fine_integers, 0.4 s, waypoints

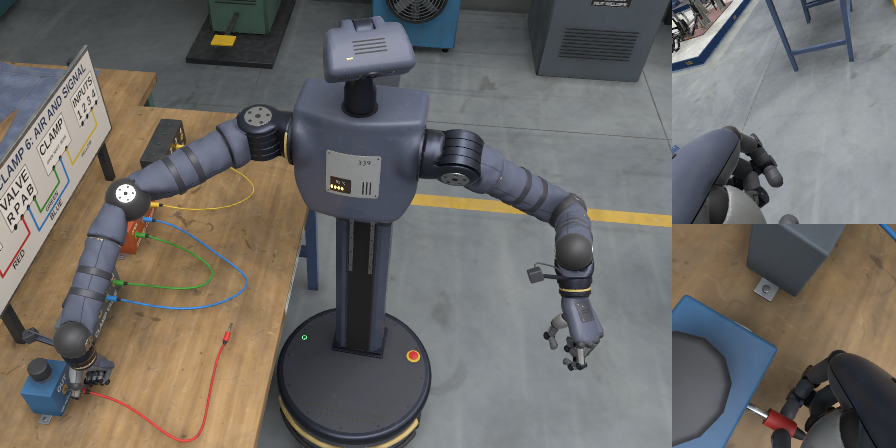R 589 -521 36, 50 -10 -86, -87 -4 -50, 2, tips 18 34 106, 18 57 108, 6 46 62, -10 43 55, -22 42 51. L 402 480 217, 14 -19 -97, -82 -57 -1, 14, tips 17 -26 106, 17 -68 108, 6 -44 74, -10 -40 66, -22 -39 59. Base. Camera 1221 187 1366, -68 -14 -72, -20 98 0
58907,-52053,3574,-19729,19528,-6339,230,1840,3401,10635,1833,5706,10818,627,4556,6188,-981,4335,5529,-2174,4188,5055,40185,47973,21711,26771,-13921,3314,1436,1730,-2636,10605,1717,-6760,10764,649,-4386,7384,-971,-4032,6562,-2169,-3928,5906,0,0,0

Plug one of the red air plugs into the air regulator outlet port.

58994,-53125,3567,-19997,19696,-7162,0,1840,4301,10235,2042,4907,10386,629,4511,6226,-1004,4268,5569,-2109,4113,5141,40176,47985,21713,26770,-13921,3316,1473,1652,-2642,10605,1745,-6830,10783,649,-4395,7356,-979,-4036,6558,-2153,-3928,5918,2,0,0
